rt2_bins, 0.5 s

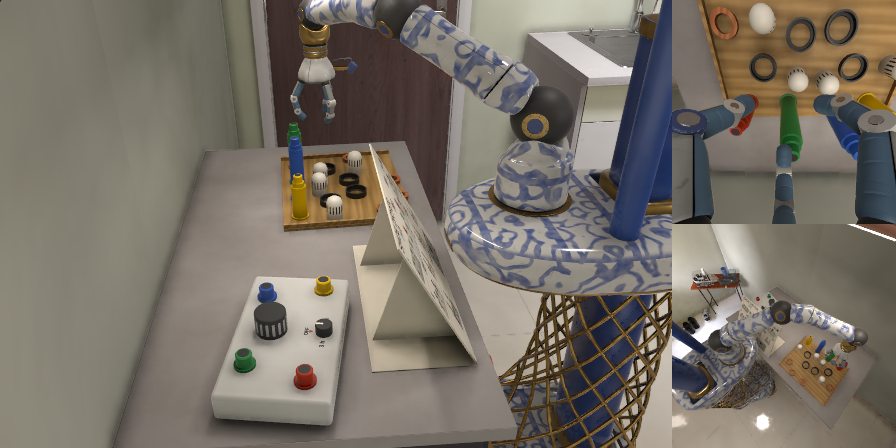R 462 -455 996, 0 0 -100, 48 88 0, 65, tips 0 -40 147, 35 20 147, -35 20 147. Base. Camera 494 1039 1552, -4 -86 -51, -100 6 -3

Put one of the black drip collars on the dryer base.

0 117 100 44 128 127 119 139 128 128 128 128 128 128 128 128 128 128 128 128
